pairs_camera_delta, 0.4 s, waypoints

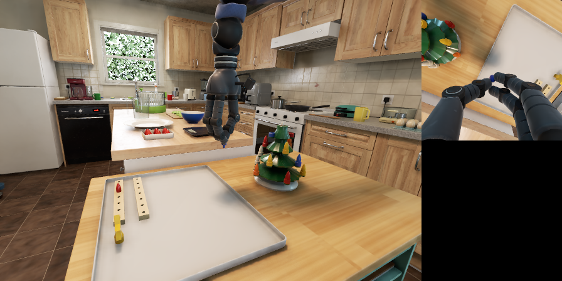R 34 -16 557, -2 97 26, -67 18 -72, 0, tips 0 -11 176, 15 13 179, -15 4 175. Base. Camera 318, 3 -96 -26

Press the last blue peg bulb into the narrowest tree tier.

position x=+85 y=-43 z=+40 rotation rx=+1.2 ry=-6.5 rz=-2.8 thumb thumb_x=+0 thumb_y=+8 thumb_z=-3 index index_x=+0 index_y=-12 index_z=-5 middle middle_x=+0 middle_y=-2 middle_z=+0 | base forward=+0 left=+0 turn_left=+0.0
